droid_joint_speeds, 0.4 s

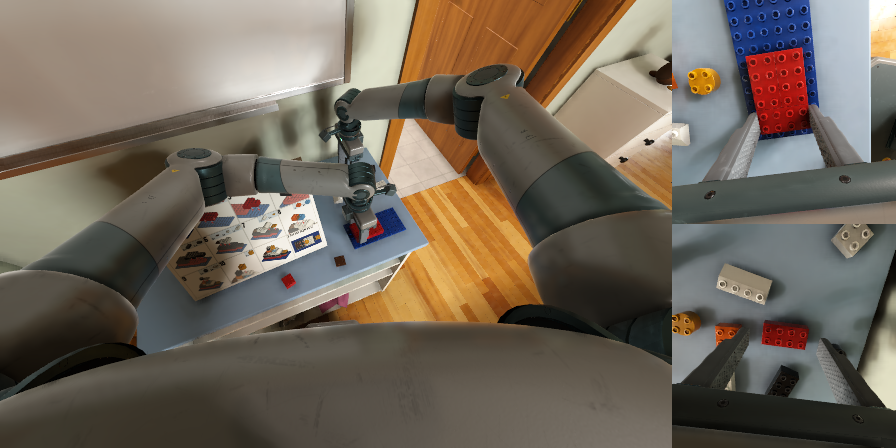R joints 82 13 -114 61 95 -63 -57, 716 -96 50, 0 0 -100, 96 28 1, 88. L joints 65 5 -99 94 63 -78 21, 479 -109 28, 2 -7 -100, -95 -30 0, 62. Torso joints 777. Base. Head -5 61. Camera 121 -6 724, 49 -4 -87, -9 -100 0

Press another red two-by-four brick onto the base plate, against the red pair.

[-0.11, -0.04, 0.02, -0.14, -0.03, 0.04, -0.09, 0.31, 0.00, 0.00, 0.01, 0.01, 0.00, -0.01, 0.01, 0.40, 0.001, 0.000, 0.000, 0.000, 0.00, 0.00]
